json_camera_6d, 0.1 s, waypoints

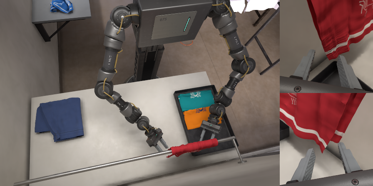R 148 344 1105, 61 79 7, -50 46 -74, 46. L 405 301 1126, -36 93 -5, -78 -27 56, 44. Base. Camera 2089, 7 -40 -91
{"right": {"position": [0.148, 0.344, 1.105], "rotation": [0.615, -0.412, -0.672, -0.499, 0.456, -0.737], "gripper": 0.046}, "left": {"position": [0.405, 0.301, 1.126], "rotation": [-0.505, -0.239, -0.829, -0.784, -0.275, 0.557], "gripper": 0.044}, "base": [0.000, 0.000, 0.000]}

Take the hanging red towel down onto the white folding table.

{"right": {"position": [0.154, 0.350, 1.104], "rotation": [0.617, -0.415, -0.668, -0.504, 0.443, -0.741], "gripper": 0.047}, "left": {"position": [0.399, 0.307, 1.127], "rotation": [-0.506, -0.239, -0.829, -0.784, -0.272, 0.557], "gripper": 0.044}, "base": [0.000, 0.000, 0.000]}
